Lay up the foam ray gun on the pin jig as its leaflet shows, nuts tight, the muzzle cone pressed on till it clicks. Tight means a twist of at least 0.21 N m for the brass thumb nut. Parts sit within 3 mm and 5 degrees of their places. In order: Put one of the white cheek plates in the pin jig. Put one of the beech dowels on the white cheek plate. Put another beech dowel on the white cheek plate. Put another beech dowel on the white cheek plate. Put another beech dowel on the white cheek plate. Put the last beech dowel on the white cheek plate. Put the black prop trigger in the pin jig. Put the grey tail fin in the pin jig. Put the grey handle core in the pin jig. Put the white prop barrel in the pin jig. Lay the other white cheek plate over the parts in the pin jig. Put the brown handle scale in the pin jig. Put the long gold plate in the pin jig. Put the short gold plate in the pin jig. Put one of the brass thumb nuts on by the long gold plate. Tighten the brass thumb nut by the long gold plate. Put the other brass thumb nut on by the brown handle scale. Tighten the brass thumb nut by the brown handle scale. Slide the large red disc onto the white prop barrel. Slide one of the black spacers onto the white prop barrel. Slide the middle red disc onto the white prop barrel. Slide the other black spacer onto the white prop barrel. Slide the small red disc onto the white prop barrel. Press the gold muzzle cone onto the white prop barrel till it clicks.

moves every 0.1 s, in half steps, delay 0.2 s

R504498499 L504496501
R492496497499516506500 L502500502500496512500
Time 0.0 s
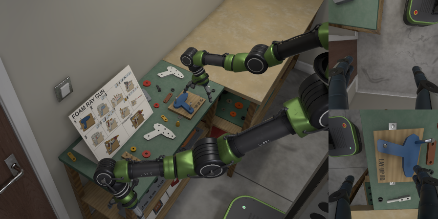C547 R554797553500600500413500550126t500425646i512574647m488574647e610711521 L475787381500600500587500450126t500575645i512426647m488426647e544709391

R477496492500538512500 L501502506501492529500
R456486486500566522500 L489508527505476539500
R439472477499588528500 L468514557513456543500
R433452468498602534500 L458506588523436545500
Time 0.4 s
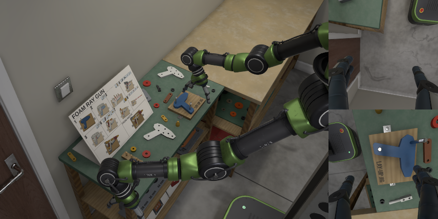C547 R550797552494600501424495565126t500425646i512574647m488574647e611713521 L474788382488599500589511455126t500575645i512426647m488426647e551716391

R434432462498610536500 L467488606532422548500
R441412455498612536500 L493458610540416548500
R450396451498612536500 L520430607545416542500
R453382445497610538500 L541410601551422531500
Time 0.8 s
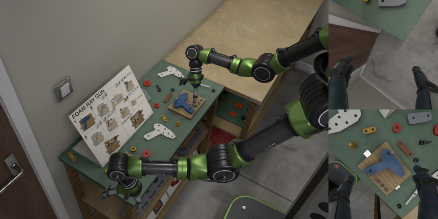C547 R537787546478597511479485596126t500425646i512574647m488574647e621722514 L467787399460592504592540498126t500575645i512426647m488426647e560723394

R451376443497608538500 L553400594553430519500
R445378442497606538500 L553398592555438510500
R439388445498600534500 L549398594555444499500
R441408453498590532500 L540404594555450489500
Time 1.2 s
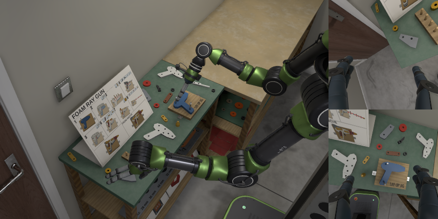C547 R529767538471592527544487589126t500425646i512574647m488574647e631730504 L474771415444583508575546548126t500575645i512426647m488426647e577731395

R447430464499576528500 L530414595554458479500
R465456478500554520500 L519432587552464470500
R482476489500530512500 L508450570545468465500
R497490495 L504470547531478471500
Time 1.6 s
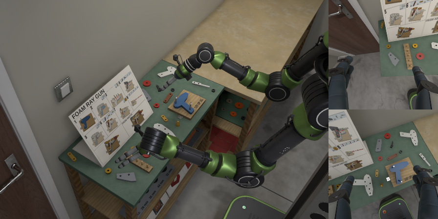C547 R519754531473587541581498559126t500425646i512574647m488574647e629730498 L479757432449584519560519578126t500575645i512426647m488426647e579732397

L502484525517488483500
hold
hold
L504496501502500500500
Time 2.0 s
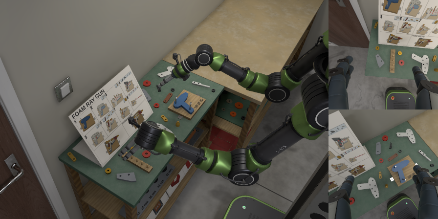C547 R518753531473587542584500554126t500425646i512574647m488574647e629730497 L479753438458587526553501585126t500575645i512426647m488426647e575731397

hold
L502498500
hold
hold
R504498501
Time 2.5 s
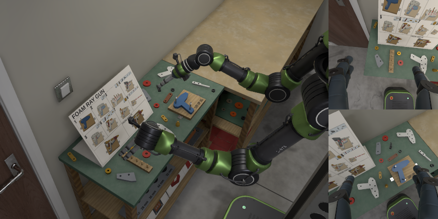C547 R518753531473587542584500554126t500425646i512574647m488574647e629730497 L479753438458587527553500585126t500575645i512426647m488426647e575731397

R506498501
hold
hold
L504498501
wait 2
R527498495 L519496473502490500500
R555498485 L534494443504480499500
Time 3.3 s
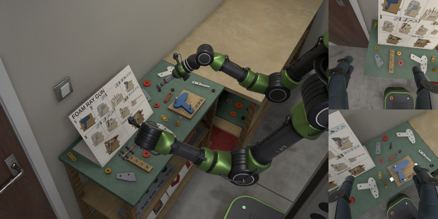C547 R519753531473587542584500554126t500425646i512574647m488574647e629730497 L479753438458587526553500585126t500575645i512426647m488426647e576731397

R585498476 L553492408506468499500
R602498471 L564490389506462499500
R598498472 L567490382507456497500
R581500478 L567490384507454497500
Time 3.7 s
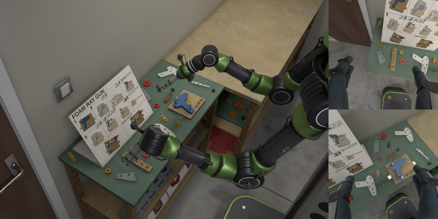C547 R528753528473587542584500554126t500425646i512574647m488574647e640734495 L485752427455586523542497591126t500575645i512426647m488426647e586735393

R549500488 L563492385509452497500
L562494387509452497500
L563494385507454497500
L562492387507458497500
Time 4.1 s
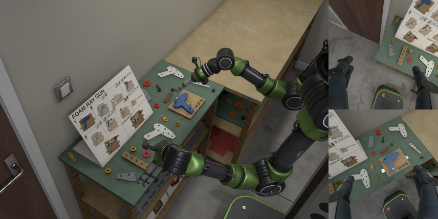C547 R540753525473587542584500555126t500425646i512574647m488574647e649736493 L496751407451586515516492598126t500575645i512426647m488426647e601738391

L556492400505464497500
R504498499 L547494419505470497500
L529496450
L514498476
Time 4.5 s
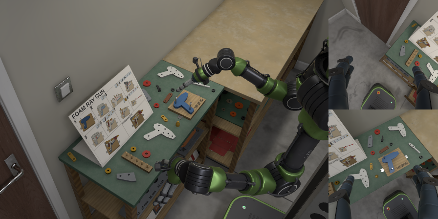C547 R540753525473587542584500554126t500425646i512574647m488574647e649736493 L506750388450586507492488599126t500575645i512426647m488426647e611738392

hold
hold
hold
hold
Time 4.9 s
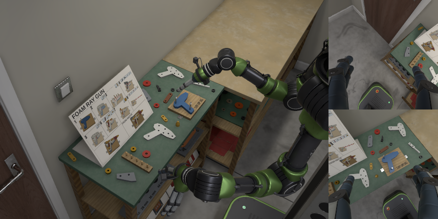C547 R541753525473587542584500554126t500425646i512574647m488574647e649736492 L508750383451587505486487598126t500575645i512426647m488426647e612738392

hold
hold
R502498498 L504496499
hold
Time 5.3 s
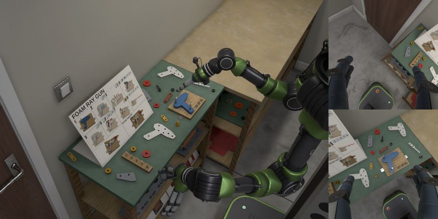C547 R541753525473587542584500554126t500425646i512574647m488574647e649736492 L508750383451587504486487598126t500575645i512426647m488426647e612738392

hold
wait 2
B505503499
B514509498
B524516497
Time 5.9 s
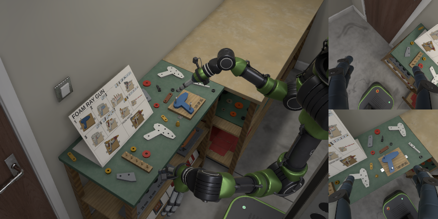C547 R540753525473587542584500554126t500425646i512574647m488574647e648736492 L508749383451587504486487598126t500575645i512426647m488426647e611738392

B533522496
B541526495
B547530494
B551533493
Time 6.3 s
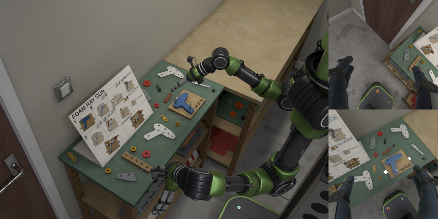C547 R529752525473587542585500553126t500425646i512574647m488574647e632736492 L495749384450587505487487598126t500575645i512426647m488426647e594738392

B554535492
B555535492
B553534493
B550532494
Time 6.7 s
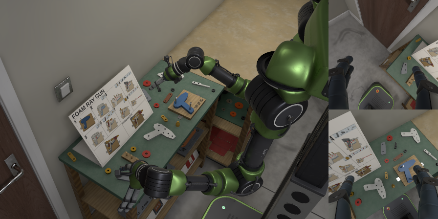C547 R502753527474587543586500552126t500425646i512574647m488574647e606736491 L465749387451587506489487599126t500575645i512426647m488426647e565738392

B545529494
B539525494
B531520496
B522514497
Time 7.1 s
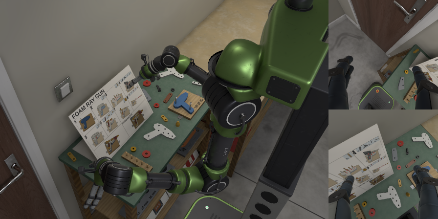C547 R478753528475587543587500550126t500425646i512574647m488574647e584736491 L439750389451587507491487599126t500575645i512426647m488426647e541738393

B512508498
hold
hold
hold
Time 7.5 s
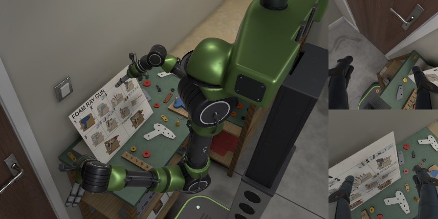C547 R470753529476587544587500549126t500425646i512574647m488574647e577737491 L429750390451587507492487599126t500575645i512426647m488426647e534738393

hold
R496502501 L496502501
hold
hold
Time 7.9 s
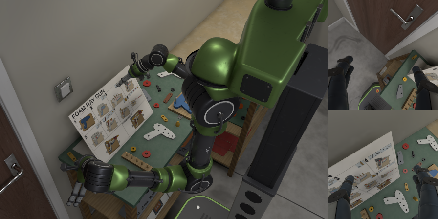C547 R471753529475587544587500549126t500425646i512574647m488574647e576736491 L430749390451587507492487599126t500575645i512426647m488426647e533738393

hold
hold
hold
hold
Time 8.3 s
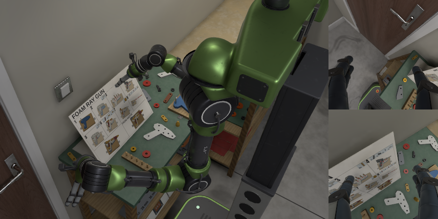C547 R470753529476587544587500549126t500425646i512574647m488574647e576736491 L429750390451587507492487599126t500575645i512426647m488426647e533738393

hold
R505508495519482495500t500503500i500497500m500497500
R510516490540462491500t500512500i500488500m500489500
R520530481560442484500m500488500
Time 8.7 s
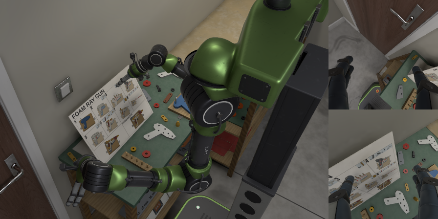C547 R471753530475586544587500550126t500425646i512574647m488574647e577737491 L430749390451587507492487599126t500575645i512426647m488426647e533738393

R527540474569432479500t500511499i500490499m500489499
R531550473574426474500t500511499i500490499m500490499
R531554473574422472500t500511500i500489500m500489500
R529556475572420470500t500512500i500488500m500488500
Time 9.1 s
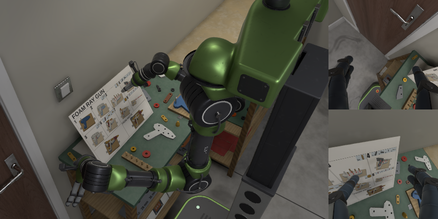C547 R473758527466571561565471570103t500439646i512560647m488559647e587738487 L430749390451587507492487599126t500575645i512426647m488426647e534738393

R529554475570418470500t500513500i500487500m500487500
R528552477570418470500t500512500i500488500m500488500
R528550477568416469500t500512500i500488500m500488500
R528550479566416469500t500507500i500493500m500493500
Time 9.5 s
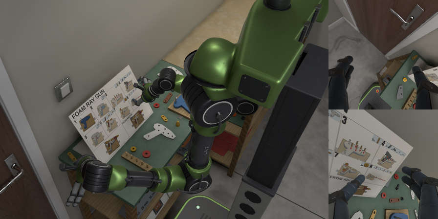C547 R477767523445550567522431570073t500455645i512545646m488545646e598738485 L430749390451587507492487599126t500575645i512426647m488426647e533738393

R528548479567414467500t500509499i500493500m500493500
R526546480565414467500t500503500i500497500m500497500
R525544482563414464500t500505500i500496500m500496500
R525544484563414464500t500517496i500486497m500486497
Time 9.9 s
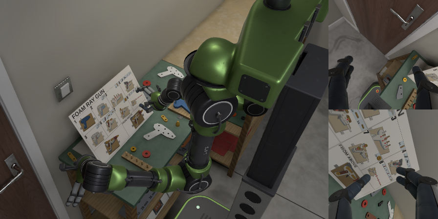C547 R481775519423538551479409536052t500466645i512535647m488535647e607738483 L430749390451587507492487599126t500575645i512426647m488426647e533738393

R523542484561414462500t500504500i500497500m500496500
R523542482559414462500t500496501m500501501
R523540482558412461500i500505501
R523542482556412459500
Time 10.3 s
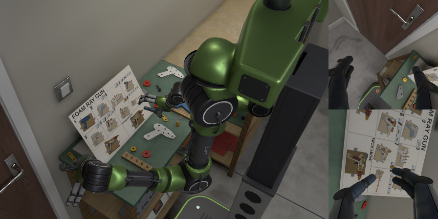C547 R485783515412543522453413484036t500474644i512528646m488527646e610737482 L430749390451587507492487599126t500575645i512426647m488426647e533738393

R522540481556412459500
R520542481554412457500
R520542479553410454500
R520544477553410454500
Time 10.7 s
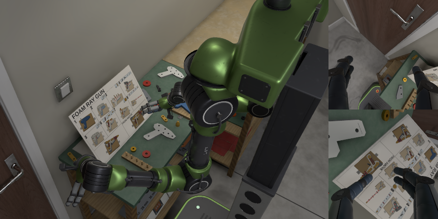C547 R488790512420560495458438434046t500468645i512531646m488531647e608737482 L430749390451587507492487599126t500575645i512426647m488426647e533738393

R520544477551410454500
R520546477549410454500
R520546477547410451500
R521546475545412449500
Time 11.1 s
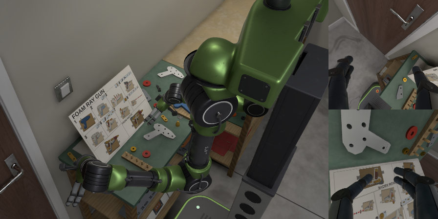C547 R492799507448583481490472405046t500468646i512531646m488531647e603738484 L430749390451587507492487599126t500575645i512426647m488426647e533738393

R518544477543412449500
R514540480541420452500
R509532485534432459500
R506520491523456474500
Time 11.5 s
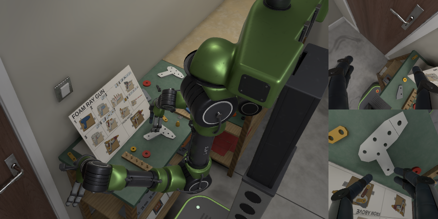C547 R496807504484598487536494407046t500468646i512531646m488531647e595738485 L430749390451587507492487599126t500575645i512426647m488426647e533738393

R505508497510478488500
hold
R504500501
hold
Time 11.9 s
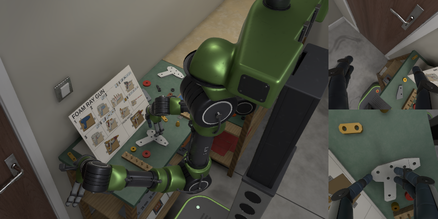C547 R497811502501600498558498418046t500468646i512531646m488531647e591738486 L430749390451587507492487599126t500575645i512426647m488426647e533738393

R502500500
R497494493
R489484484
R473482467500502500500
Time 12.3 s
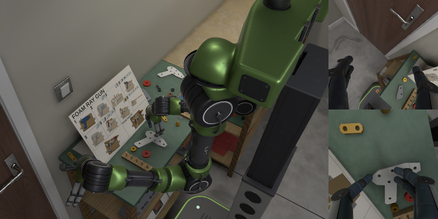C547 R497811502501600498558498419046t500468646i512531646m488531647e591738486 L430749390451587507492487599126t500575645i512426647m488426647e533738393

R460492448500504500500
R453504441500504500500
R457512446
R468510460500502500500
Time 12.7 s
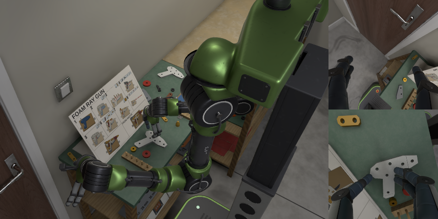C547 R492809496501600498557498418046t500468646i512531646m488531647e585738485 L430749390451587507492487599126t500575645i512426647m488426647e533738393

hold
hold
R502500498
hold
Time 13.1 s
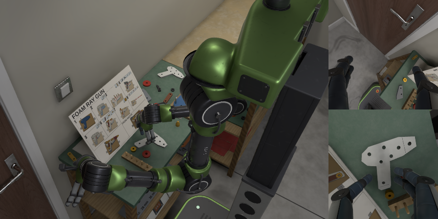C547 R486811490502600498556498417046t500468646i512531646m488531647e580737484 L429750390451587507492487599126t500575645i512426647m488426647e533738393

hold
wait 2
R500498502
hold
hold
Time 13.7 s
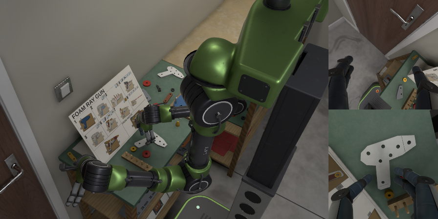C547 R486811490501600498556498417046t500468646i512531646m488531647e580737484 L430749390451587507492487599126t500575645i512426647m488426647e533738393

R502500500
hold
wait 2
R504514501
R506530501
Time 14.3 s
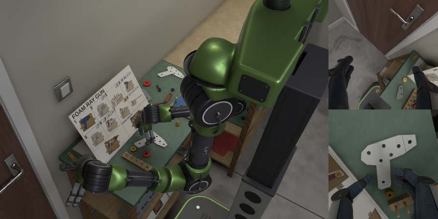C547 R486811490501600498556498417046t500468646i512531646m488531647e580737484 L430749390451587507492487599126t500575645i512426647m488426647e533738393

R506536501500502500500
R504530501
R502518500
hold
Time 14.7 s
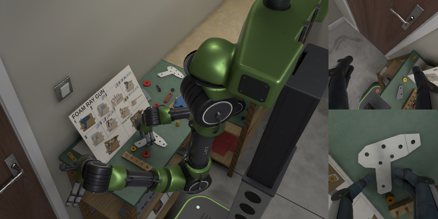C547 R487816490502600498555498417046t500468646i512531646m488531647e578737484 L430749390451587507492487599126t500575645i512426647m488426647e533738393

hold
hold
hold
Rt500505500i500496500m500494499
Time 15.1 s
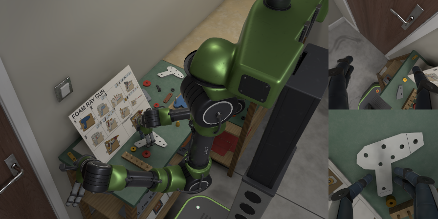C547 R487817490501600499555498417046t500468645i512531646m488531647e578737484 L430749390451587507492487599126t500575645i512426647m488426647e533738393

hold
Ri500496500m500495500
Rt500505500i500496500m500496500
Ri500496500m500496500
Rt500505500i500496500m500495500
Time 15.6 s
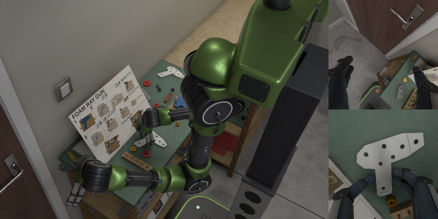C547 R486817490501600499555498417038t500471645i512528646m488525646e578737484 L430749390451587507492487599126t500575645i512426647m488426647e533738393

Rt500505500i500496500m500495500
Rt500499500i500496500m500501500
Rt500501500i500499500m500499500
Rt500507498i500496499m500494498
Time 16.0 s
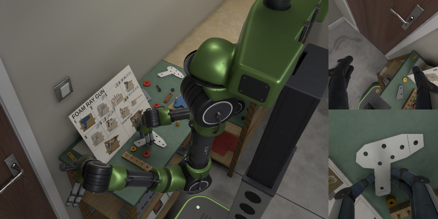C547 R486817490501600499555498417033t500473646i512524647m488523647e578737484 L430749390451587507492487599126t500575645i512426647m488426647e533738393

Rt500513496i500492498m500490497
Rt500517495i500489497m500488497
R504498499m500489497
R504490499m500488497
R504480499t500514496m500488496
R502468500
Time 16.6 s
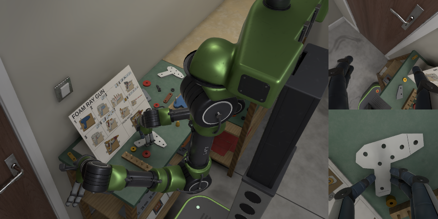C547 R486817490501600498555498417030t500475645i512523646m488522647e578737484 L430749390451587507492487599126t500575645i512426647m488426647e533738393

R502468500
hold
R502490500
hold
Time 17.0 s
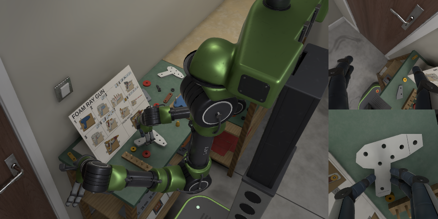C547 R486812490501600498555498417030t500475645i512523646m488522647e580737484 L430749390451587507492487599126t500575645i512426647m488426647e533738393

hold
R507488507490518508500
R516476515479538517500
R528472527467562525500
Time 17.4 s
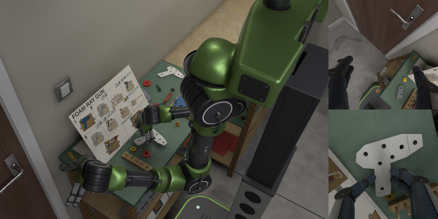C547 R486812490501600498555498416030t500475645i512523646m488522647e580737484 L430749390451587507492487599126t500575645i512426647m488426647e533738393

R540472537460578530500
R549476547458590531500
R552478550456594529500
R554478550457596527500
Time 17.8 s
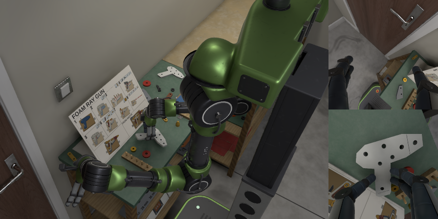C547 R491808494483597482522486404030t500475645i512523646m488522647e592738486 L430749390451587507492487599126t500575645i512426647m488426647e533738393

R555478548457598525500
R555478546460600521500
R553476544460600519500
R552474542460600519500
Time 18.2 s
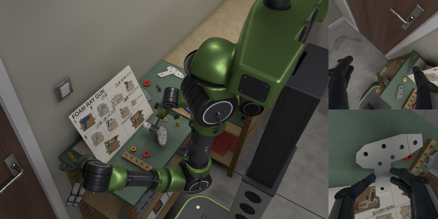C547 R499804502455586476472460413030t500475645i512523646m488522647e605738483 L430749390451587507492487599126t500575645i512426647m488426647e533738393

R552474542460600517500
R552474540460600517500
R550472537461600515500i500489496
R548472537461602514500
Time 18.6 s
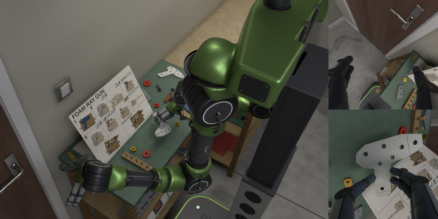C547 R507799510435575490436439454030t500475645i512523646m488522647e614736478 L430749390451587507492487599126t500575645i512426647m488426647e533738393

R546472537459602511500
R546472539460602509500
R546474539458600507500
R544476540459600505500
